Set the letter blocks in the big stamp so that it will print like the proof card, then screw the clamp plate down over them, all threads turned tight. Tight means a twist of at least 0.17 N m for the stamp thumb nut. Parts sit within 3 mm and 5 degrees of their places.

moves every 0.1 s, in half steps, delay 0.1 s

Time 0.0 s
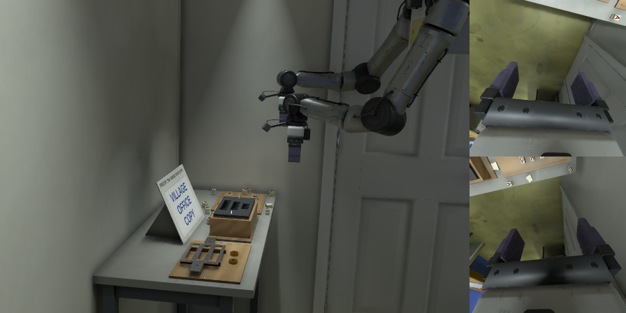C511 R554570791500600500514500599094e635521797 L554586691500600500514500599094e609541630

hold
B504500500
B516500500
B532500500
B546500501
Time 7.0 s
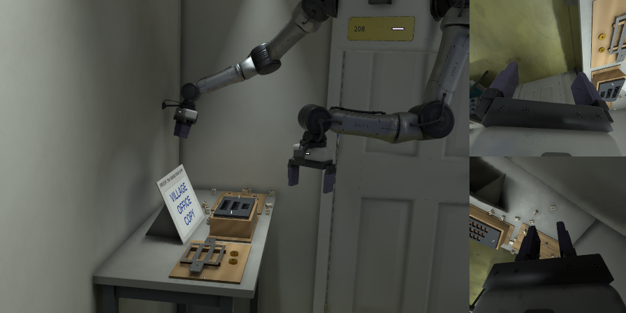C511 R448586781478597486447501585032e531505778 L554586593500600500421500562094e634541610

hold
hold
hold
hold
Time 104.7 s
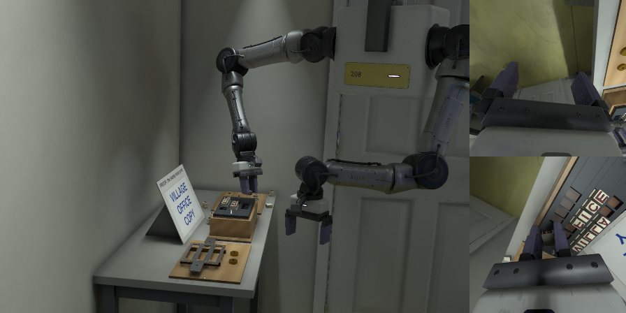C511 R518624714515597479419500442023e499510766 L554621593500600500421500562094e634575610

R494500411500424500500
R492500410500424500500
R493500418500430500500
R494500438500446500500
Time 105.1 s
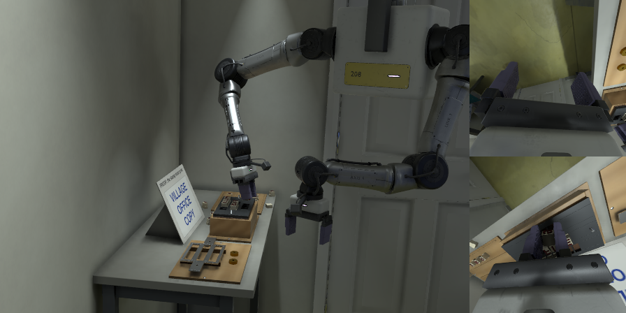C511 R517624697523597490458500409023e498522759 L554621593500600500421500562094e634575610

R496502460500464500500
R497508480499482502500
R499514493
R500514500500498500500
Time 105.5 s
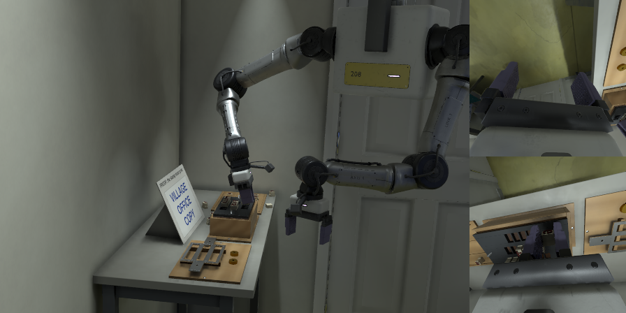C511 R517624687525597497485500401023e498530753 L554621593500600500421500562094e634575610

R500510500
hold
hold
hold
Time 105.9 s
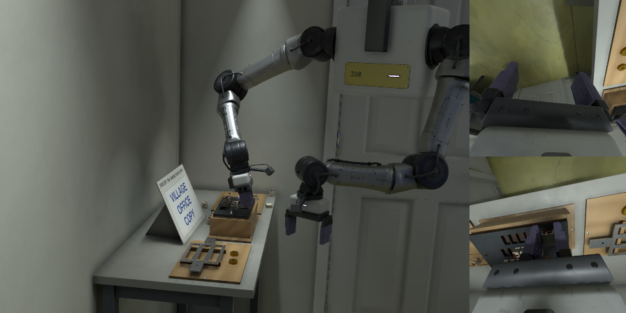C511 R517626687525597497486500401023e498531752 L554621593500600500421500562094e634575610

R500502500
R500506500
R500512500
R500512500
R501512498
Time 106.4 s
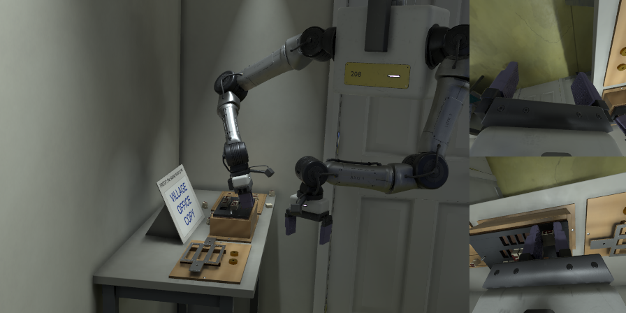C511 R516628687525597497486500401023e498532752 L554621593500600500421500562094e634575610

R501512498
R500512500
R499508502
R500506500
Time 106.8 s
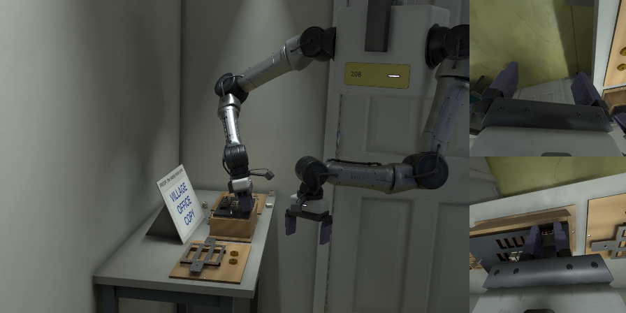C511 R516630686525597497486500401023e499534751 L554621593500600500421500562094e634575610

R500506500
R502506501500500500510
R502504501500500500507
R500502500
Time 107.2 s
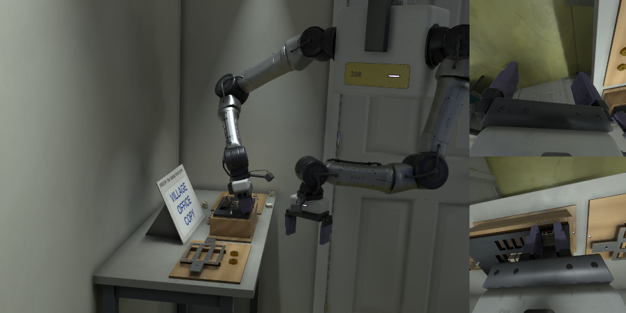C511 R517631687525597497486500401023e499535751 L554621593500600500421500562094e634575610

hold
hold
hold
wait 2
R500490500
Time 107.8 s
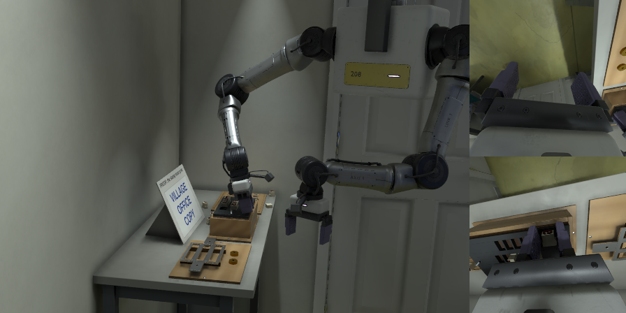C511 R517632686525597497486500401030e499535751 L554621593500600500421500562094e634575610

R500482500500500500503
R499474502499500502500
R500472500501500507500
R502482501504500518500
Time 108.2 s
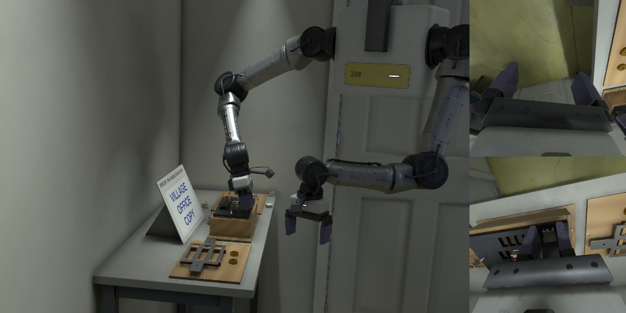C511 R516628687524597497486500401032e499533752 L554621593500600500421500562094e634575610

R503494499504500531500
R504500500507500548500
R504500500511500562500
R504500497511500571500
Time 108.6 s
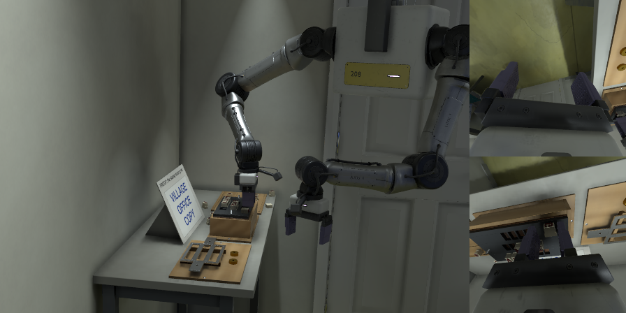C511 R517626687498600500486500401033e500534753 L554621593500600500421500562094e634575610

R504498497511500575500
R503494499512500578500
R505492498513500579500
R505490498513500579500
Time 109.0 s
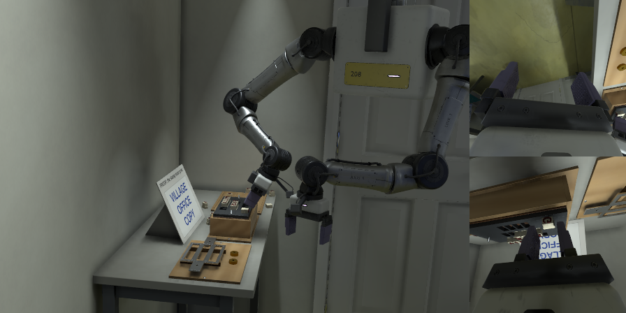C511 R517625687447585507486500401033e507547749 L554621593500600500421500562094e634575610

R508490497513500579500
R510488498514500577500e566570464
R513488497513500576500e593570485
R514488498511500571500e616566506
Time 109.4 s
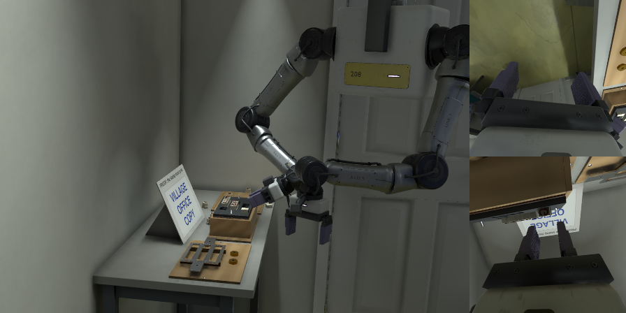C511 R519623686411544512486500401033e519562742 L554621593500600500421500562094e634575610

R515488501511500562500e616552510
R512490504509500548500e588534505
R505496503508500533500e556522500
R497504501504500518500
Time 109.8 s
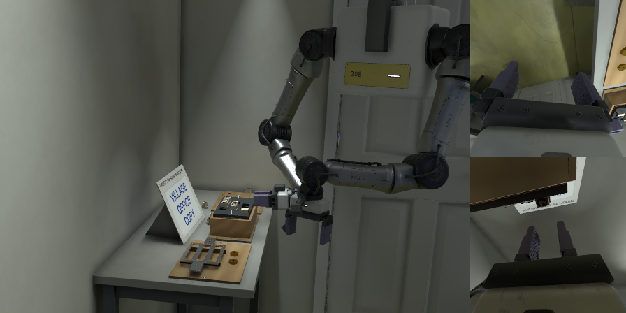C511 R521620686401505514486499401033e540573743 L554621593500600500421500562094e634575610

R493508501e518506500
R491506500e512502504
Re505500503
hold
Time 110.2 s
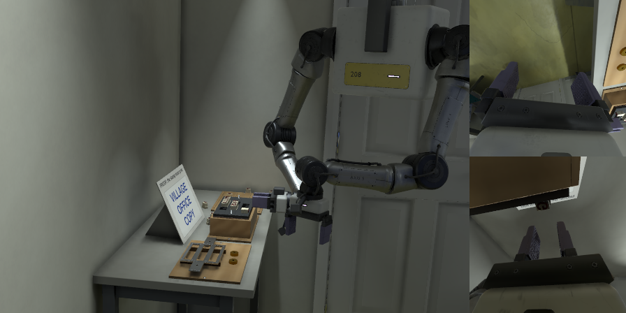C511 R520621686401500514486500401033e545574743 L554621593500600500421500562094e634576610

hold
R495508502500498500500
R487514503e509500505
R480518503500498500500e518502505
R480520503e522504505
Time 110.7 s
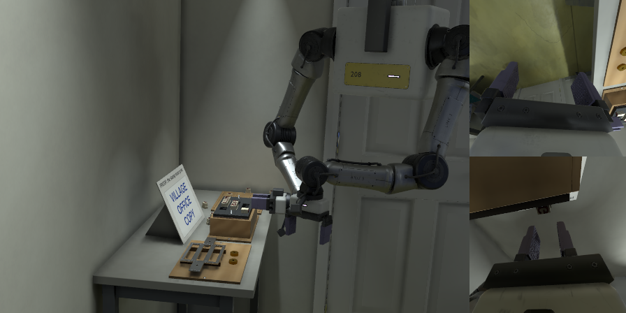C511 R519623686401500513487500401033e546574743 L554621593500600500421500562094e634576610

R480520503e520506501
R483518503e516504499
R490512502e513502500
R495508502e513502500
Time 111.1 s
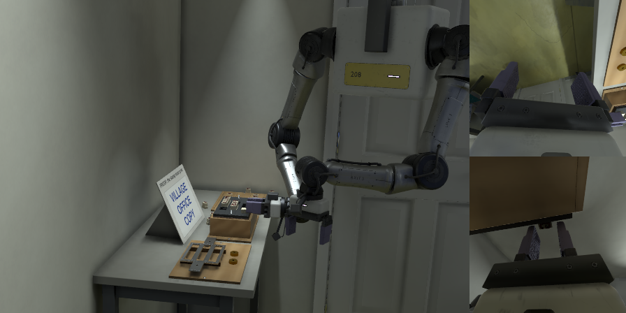C511 R515627687401500512488500401033e550575744 L554621593500600500421500562094e634576610

Re508502502
hold
hold
R498500499500500500467
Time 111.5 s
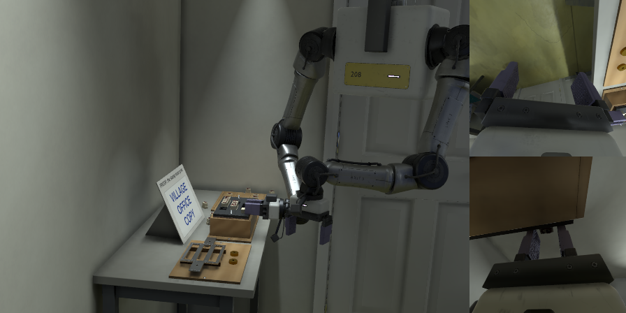C511 R514628687401500512488500401033e551576744 L554621593500600500421500562094e634576610

Re506500501
hold
hold
hold
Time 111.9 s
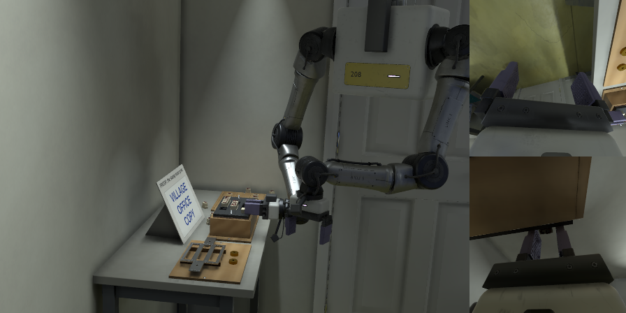C511 R514628687401500512488500401024e552576744 L554621593500600500421500562094e634575610

hold
hold
hold
R500490500e511498510
R500476500e517496520
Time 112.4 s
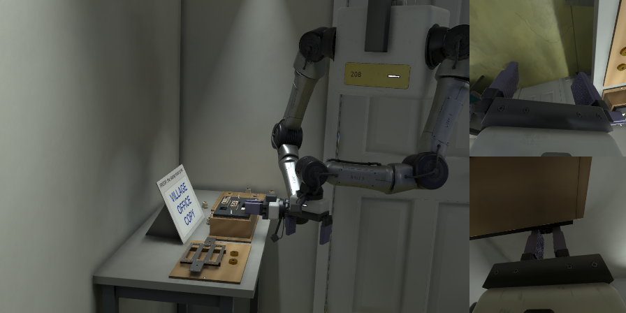C511 R514628687401500512488500401019e552576744 L554621593500600500421500562094e634575610

R499460502500496496500e511486535
R495448502500490491500e493474548
R485452503498476481500
R479468502498464470500
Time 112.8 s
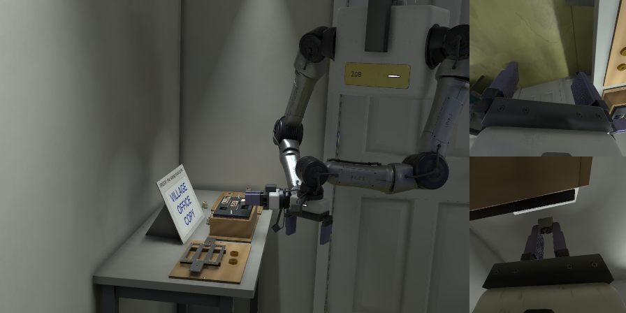C511 R513619687400505508492500400019e553573750 L554621593500600500421500562094e634575610

R474488502500452455500
R472502501504444448500
R473508504510438445500
R474510507517436446500
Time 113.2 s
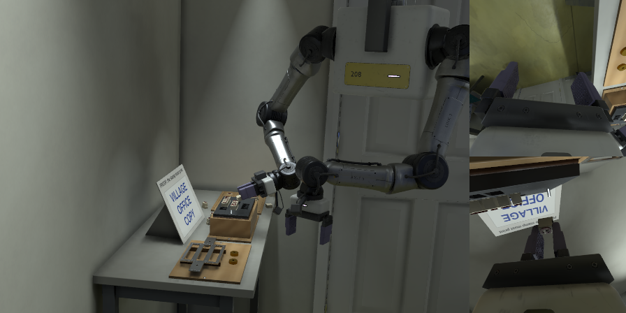C511 R508617687411536474528499404019e538559765 L554621593500600500421500562094e634575610

R476510508523436447500
R477510510528438449500
R478510511534438452500
R478510516538438457500
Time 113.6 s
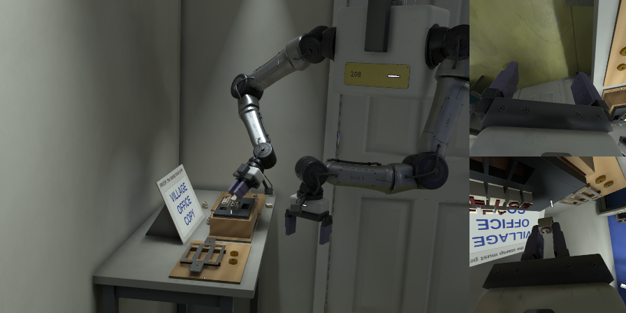C511 R503619689448570451566497425019e514534770 L554621593500600500421500562094e634575610

R479506514535448466500
R482502513531458475500
R485502512528462481500
R482502513529462483500
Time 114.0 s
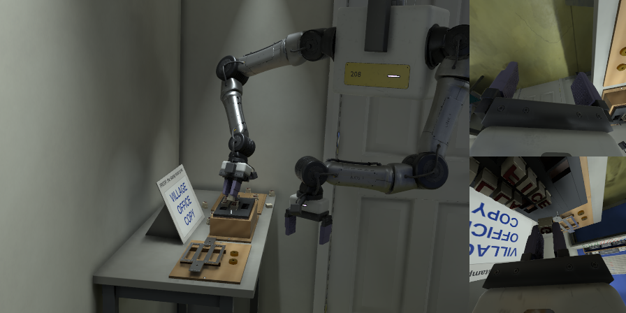C511 R500620692482589459588495452019e500518764 L554621593500600500421500562094e634575610

R481502515532462485500
R484504514534460486500
R488512514529464488500
R490522511522470491500
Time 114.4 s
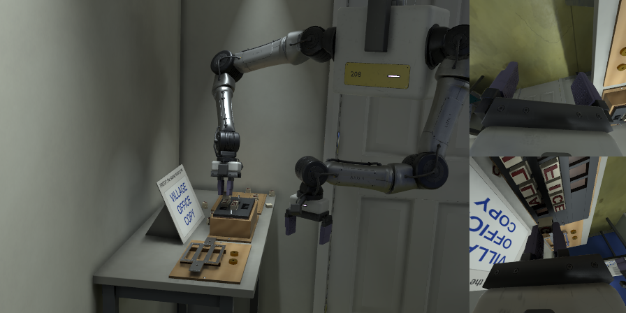C511 R496621695500597478597494477019e494514759 L554621593500600500421500562094e634575610

R496528507516482495500
R498526504
R499520502
R499512502
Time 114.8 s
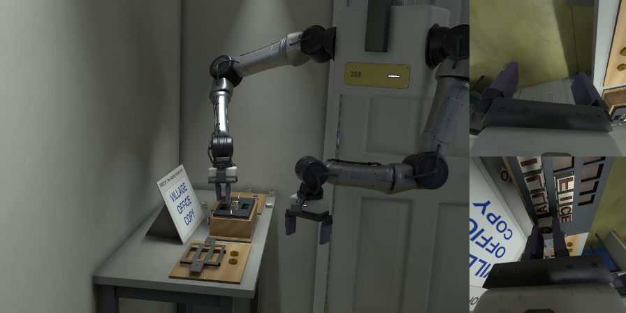C511 R495626696505599487599493487019e493518755 L554621593500600500421500562094e634575610

hold
R501502498
hold
hold
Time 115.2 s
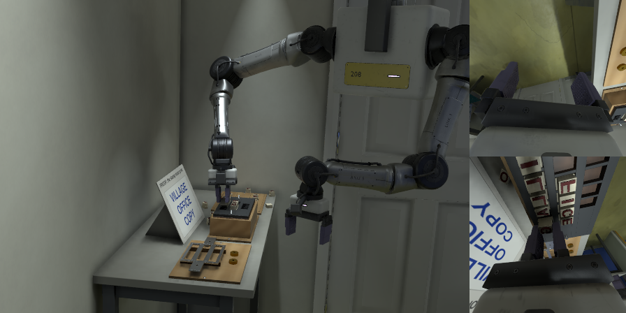C511 R495627696505599487599493487019e494519755 L554621593500600500421500562094e634575610

hold
R499504502
R501508503
R502510501
R500510500
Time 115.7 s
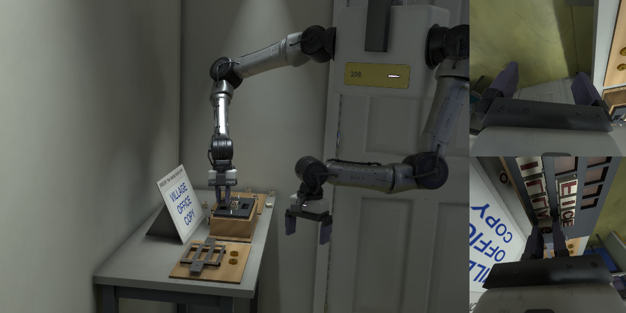C511 R495628696505599487599493487019e494519754 L554621593500600500421500562094e634575610

R500508500
R499504502
R498502504
R495502504
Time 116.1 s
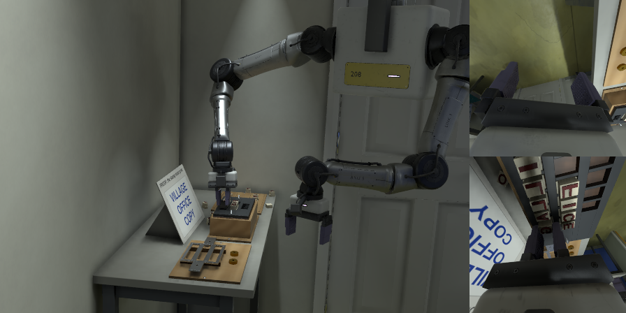C511 R495630696505599487599493487019e494521754 L554621593500600500421500562094e634575610

R498504504502500501500
R499504502505500503500
R499508502512500504500
R500510500515500506500
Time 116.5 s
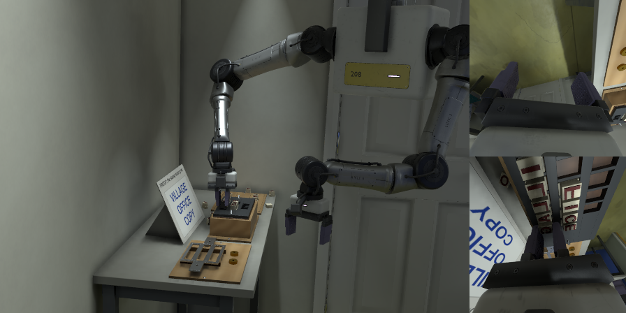C511 R495630696504599489599494486019e494521754 L554621593500600500421500562094e634575610

R500510500515500506500
R498508499513500505500
R498506499509500505500
R500506500504500502510
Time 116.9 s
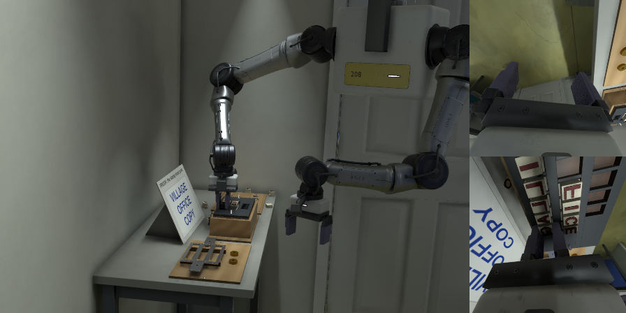C511 R495632696501600499599499486019e494525751 L554621593500600500421500562094e634575610

R500504500500500500507
hold
hold
hold
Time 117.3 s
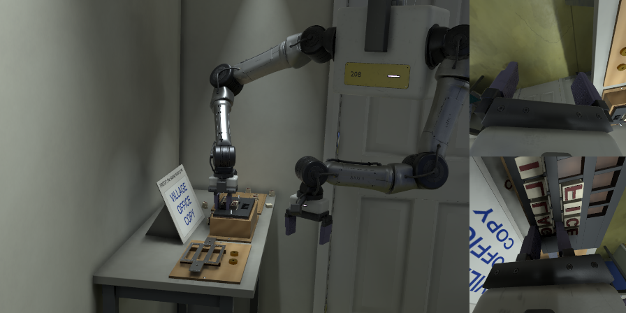C511 R495633696500600500599500486026e494526751 L554621593500600500421500562094e634575610

hold
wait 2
R500490500
R500480500
R497466501
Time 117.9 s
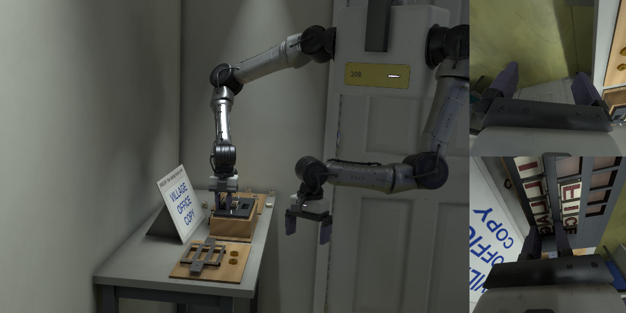C511 R495632696500600500599500486026e494525751 L554621593500600500421500562094e634575610

R499462502500502500500
R499472502500510500500
R500486504500520500500
R498496508500538500500
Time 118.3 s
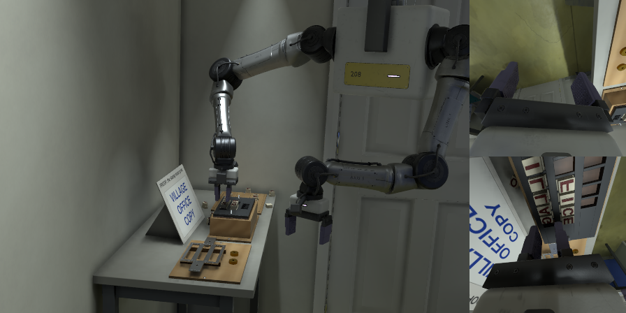C511 R494625696500600500598500481026e493520753 L554621593500600500421500562094e634575610

R495498513500556500500
R493500519500570500500
R494500521500576500500
R494500520500578500500
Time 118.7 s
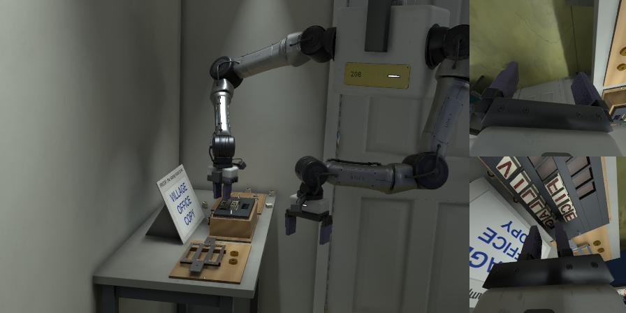C511 R493625699500600500582500443026e494519755 L554621593500600500421500562094e634575610

R494500520500580500500
R494500520500580500500
R494500521500580500500
R494500520500580500500
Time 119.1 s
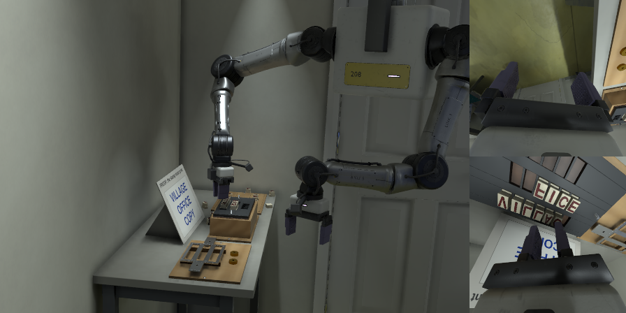C511 R492625703500600500538500408026e495517757 L554621593500600500421500562094e634575610

R494500520500582500500
R494500520500582500500
R494500521500580500500
R494500521500580500500
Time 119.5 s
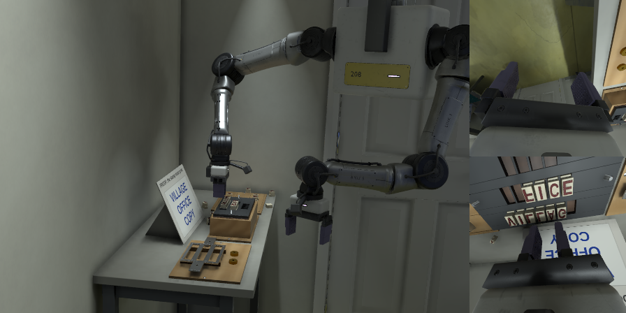C511 R491625708500600500481500402026e495516759 L554621593500600500421500562094e634575610

R494500520500580500500
R494500520500580500500
R494500520500580500500
R494500521500580500500
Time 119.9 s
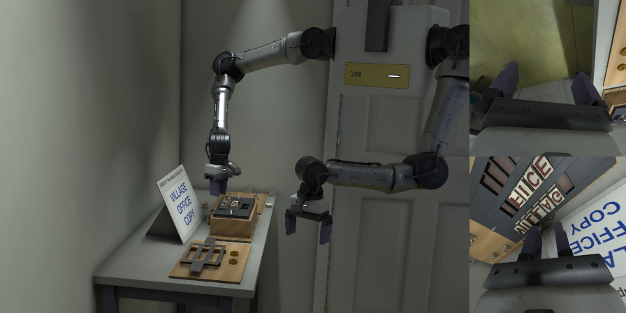C511 R490625712500600500430500428026e496514761 L554621593500600500421500562094e634575610

R494500520500580500500
R494500520500580500500
R494500520500582500500
R494500521500580500500
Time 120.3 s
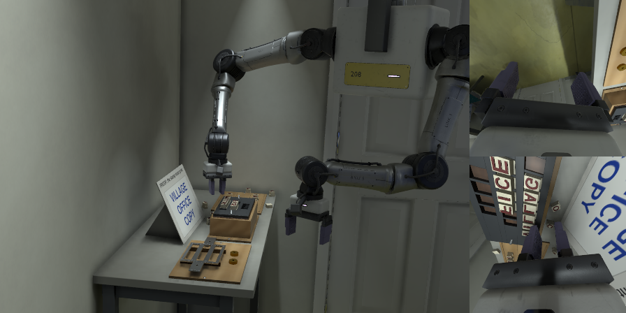C511 R488625716500600500402500478026e496512762 L554621593500600500421500562094e634575610

R494500521500580500500
R493500519500580500500
R494500520500580500500
R494500520500580500500
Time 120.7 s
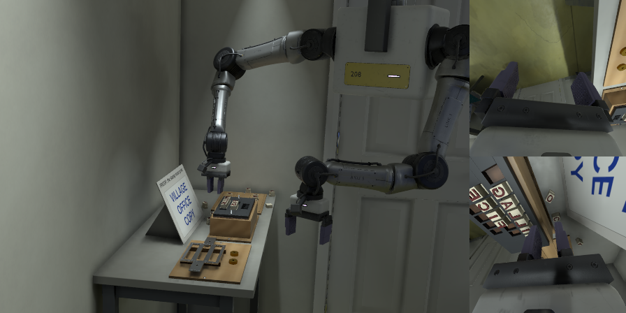C511 R487625720500600500406500535026e497510763 L554621593500600500421500562094e634575610

R494500521500580500500
R494500521500582500500
R494500520498582499500
R494506520500580500500
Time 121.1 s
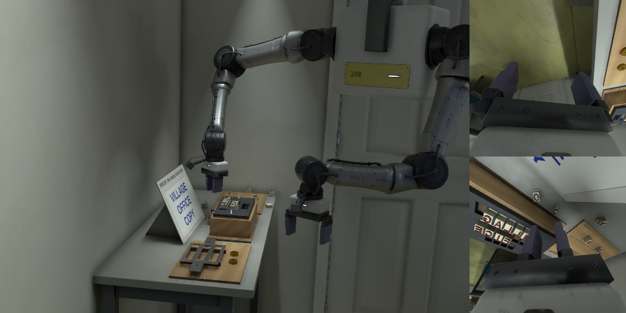C511 R485625724500600500442500581026e497509764 L554621593500600500421500562094e634575610

R494514520500578500500
R495532518500574500500e504522497
R496548516500566500500e507540495
R496562512500550500500e513556493
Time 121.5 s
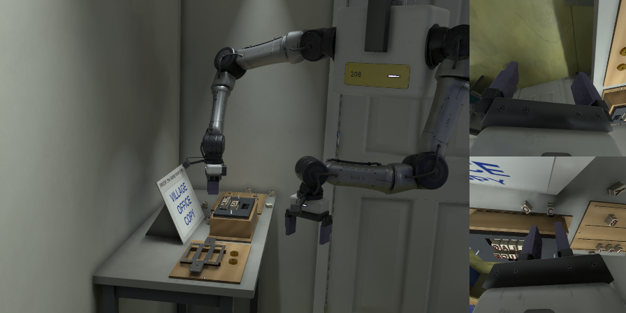C511 R484630728500600500492500600026e497510764 L554621593500600500421500562094e634575610

R498564508500534500500
R500550504500518500500
R499530502
R499512502
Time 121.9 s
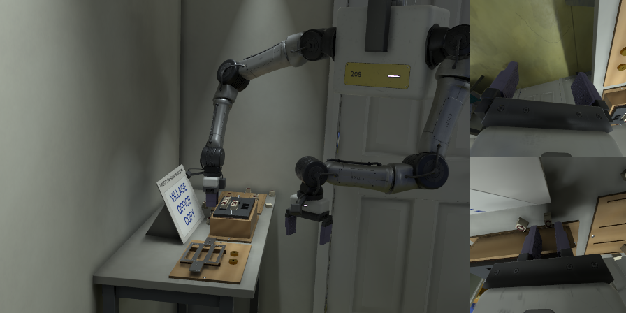C511 R484641730500600500514500599026e500521763 L554621593500600500421500562094e634575610

hold
hold
R501500498
R500502500
R498508499
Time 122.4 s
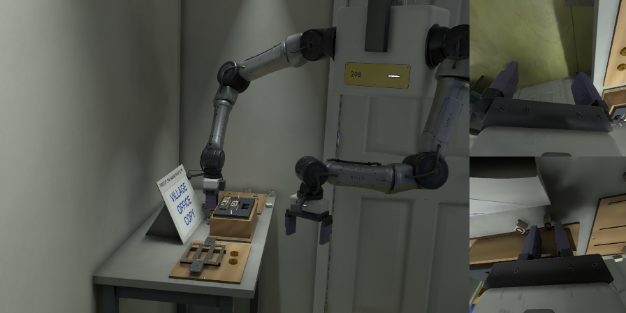C511 R484642730500600500514500599026e501523763 L554621593500600500421500562094e634575610

R500518500
R501526498
R500530500
R500528500
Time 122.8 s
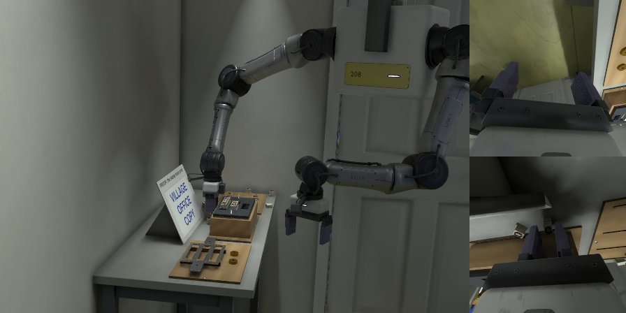C511 R484646730500600500514500599026e502526762 L554621593500600500421500562094e634575610

R500524500
R500516500
R500510500
hold
